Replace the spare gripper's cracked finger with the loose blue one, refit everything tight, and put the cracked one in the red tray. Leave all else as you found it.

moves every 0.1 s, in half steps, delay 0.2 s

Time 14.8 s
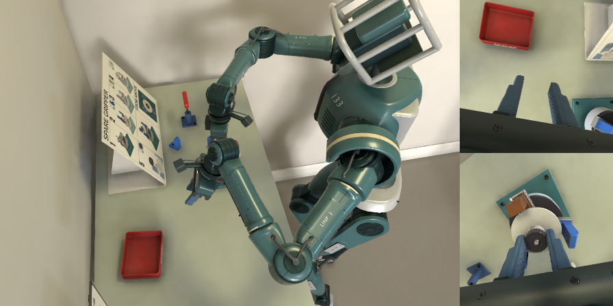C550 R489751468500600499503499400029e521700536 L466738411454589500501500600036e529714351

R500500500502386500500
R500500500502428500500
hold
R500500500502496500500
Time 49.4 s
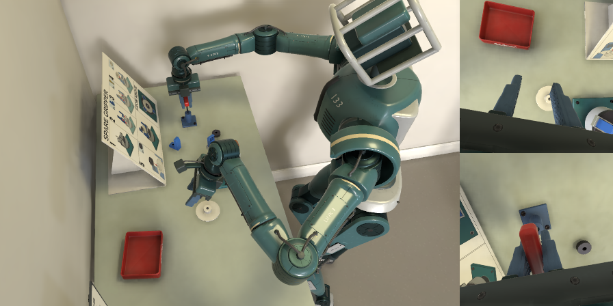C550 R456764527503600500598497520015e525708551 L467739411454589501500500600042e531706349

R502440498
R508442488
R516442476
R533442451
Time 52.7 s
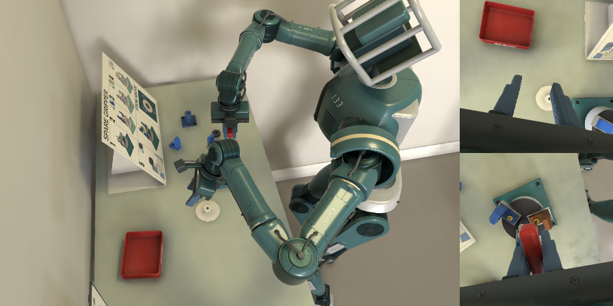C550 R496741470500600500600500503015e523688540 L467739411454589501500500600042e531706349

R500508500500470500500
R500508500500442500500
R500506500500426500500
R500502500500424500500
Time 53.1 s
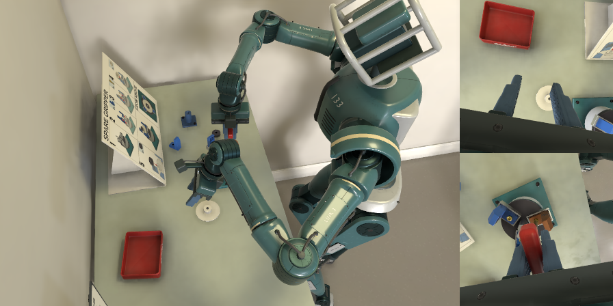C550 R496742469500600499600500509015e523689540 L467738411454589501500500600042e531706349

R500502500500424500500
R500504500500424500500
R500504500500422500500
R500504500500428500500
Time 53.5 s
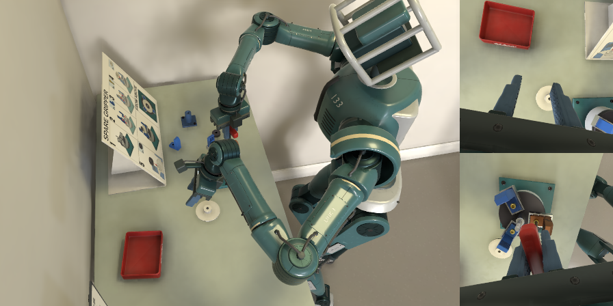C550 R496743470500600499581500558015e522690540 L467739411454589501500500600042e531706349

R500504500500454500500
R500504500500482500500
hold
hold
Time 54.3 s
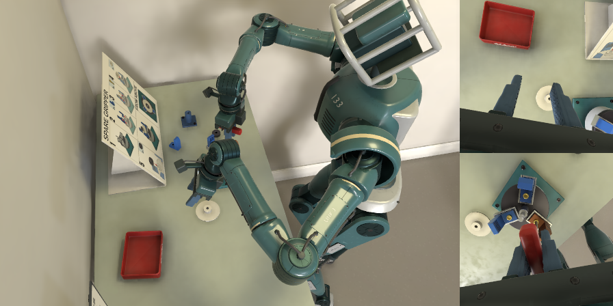C550 R496742470500600499534501594015e522691540 L467738411454589501500500600042e531706349

R500504500500384500500
R500504500500384498500
R500504500500384498500
R500504500502384500500
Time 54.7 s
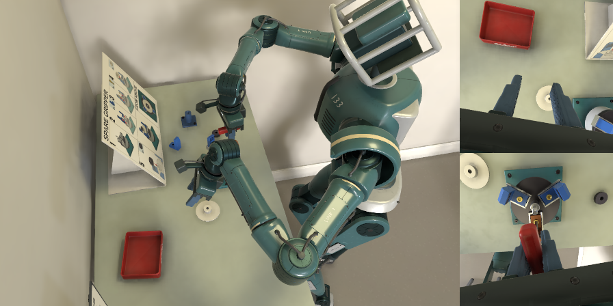C550 R496742469500600500454500589015e522693540 L467738411454589501500500600042e531706349

R502504500502384500500
R502504500502384500500
R500504500500384498500
R500504500502384498500
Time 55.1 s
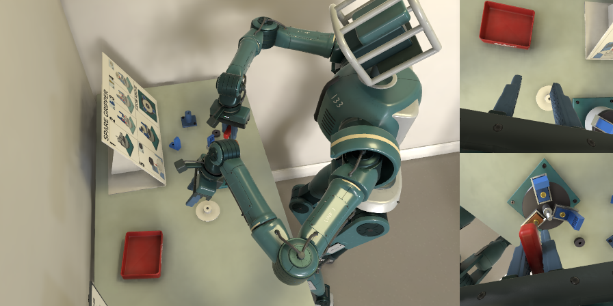C550 R496742469500600500403500526015e522694539 L467738411454589501500500600042e531706349

R500502500502384498500
R502502502502384498500
R502502502500384498500
R502502502500384500500
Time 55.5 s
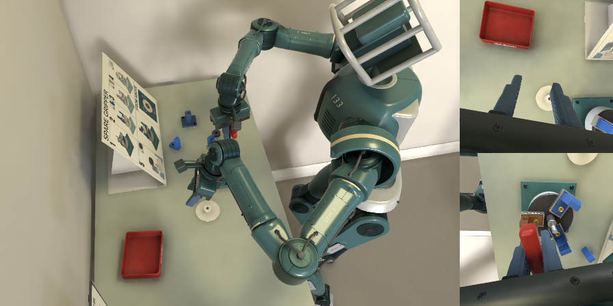C550 R496742469500600500416500446015e522695539 L467738411454589501500500600042e531706349

R500502500502386500500
R500502500502386498500
R500502500502386498500
R500502502502386500500
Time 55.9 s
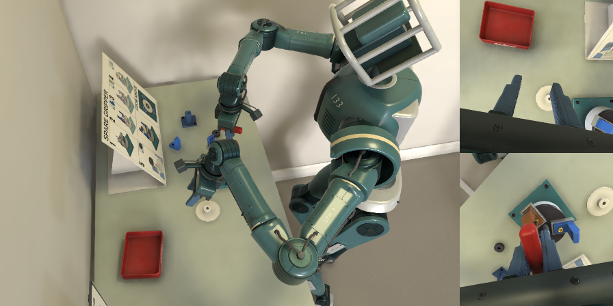C550 R496742469499600500484500401015e522696540 L467738411454589501500500600042e531706349

R500502502500386500500
R500502502500392498500
R500502500502430500500
R500504500502474500500
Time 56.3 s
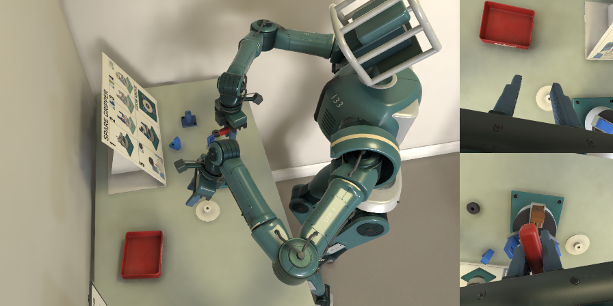C550 R496742469499600499562500421015e522696540 L467738411454589501500500600042e531706349

hold
hold
R500494500
R498488500500510500500
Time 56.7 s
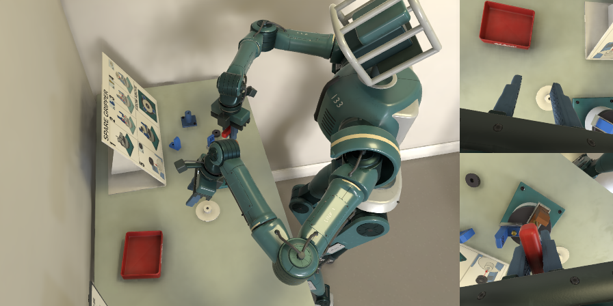C550 R496742469499600500583500444015e522697540 L467738411454589501500500600042e531706349

R498486500500550500500
R500492500500594500500
R500498500500618500500
R500500500500622500500
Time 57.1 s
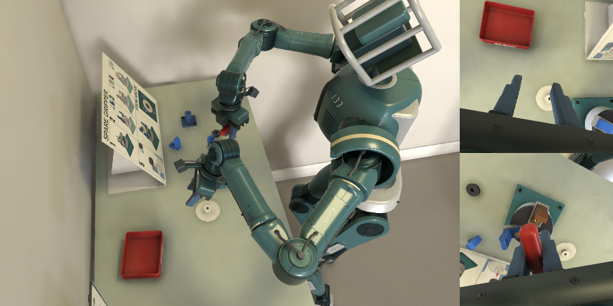C550 R496740469500600500568500426015e522696539 L467738411454589501500500600042e531706349

R500500500500622500500
R500500498500624502500
R500500498500622502500
R500500500498622500500
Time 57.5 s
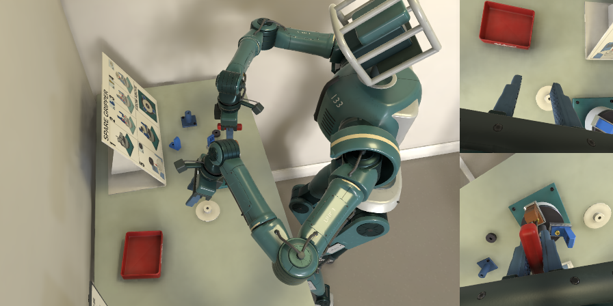C550 R496740469500600500486500401015e522695539 L467738411454589501500500600042e531706349

R500500502498622500500
R498500502500624500500
R498500500500622500500
R500500500500622502500
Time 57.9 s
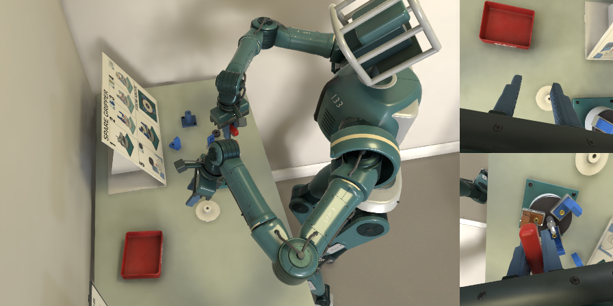C550 R496741470500600500414500448015e522694539 L467738411454589501500500600042e531706349

R500500500500622502500
R500500500500622500500
R500500500498622500500
R500498500500622500500
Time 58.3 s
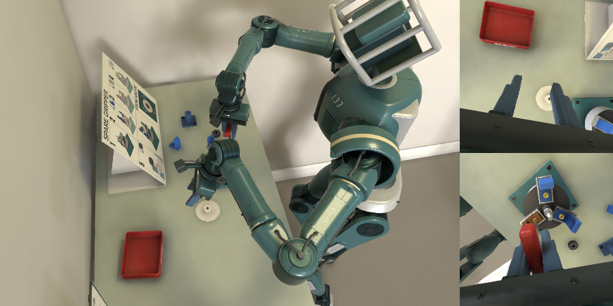C550 R496741469500600500406500534015e522692539 L467738411454589501500500600042e531706349

R500498502500622500500
R500500500500622500500
R500500500500622502500
R500500500500622502500
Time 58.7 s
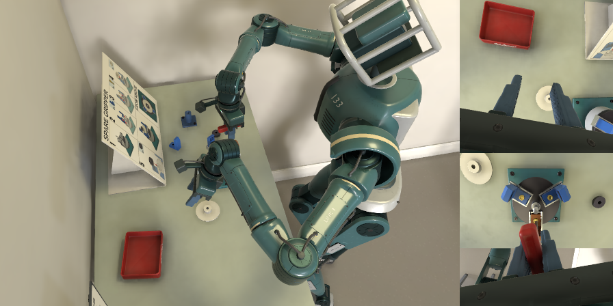C550 R496740470501600500468500595015e522691540 L467738411454589501500500600042e531706349

R502500500500622500500
R500500500500622500500
R500498500500624500500
R500498500498616500500
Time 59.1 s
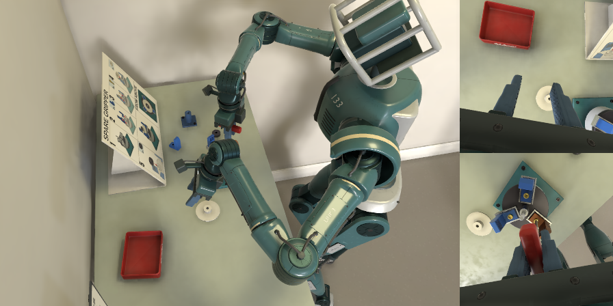C550 R496741470500600500552500585015e522689540 L467738411454589501500500600042e531706349

R500500500498572500500
R500502500500528500500
hold
hold
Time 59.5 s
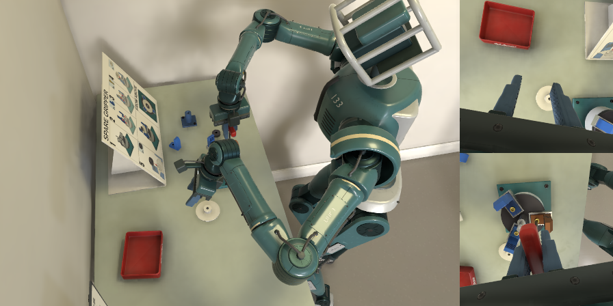C550 R496741470500600499594500535015e523687540 L467738411454589501500500600042e531706349

R500500500500500500500
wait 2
R500502500
R502504500
R502508500e502496504
R500510500500492500500
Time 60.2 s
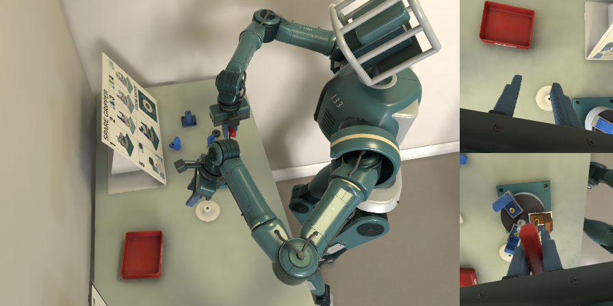C550 R496741469500600500594500534015e523687540 L467738411454589501500500600042e531706349

R500506500500452500500
R500504500500406500500
R500502500500384500500
R500502500500380500500
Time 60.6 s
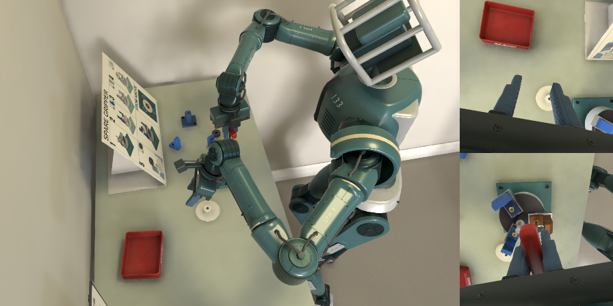C550 R496742469500600500588500547015e523688540 L467738411454589501500500600042e531706349

R500502500500376500500
R500502500500376500500
R500502500500378500500
R500502500502378498500
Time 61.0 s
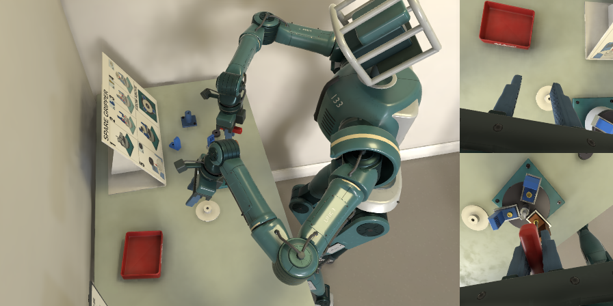C550 R496742469500600500521500598015e522690540 L467738411454589501500500600042e531706349

R500502498502378498500
R500502500500378500500
R500502500500378500500
R500502500500378498500
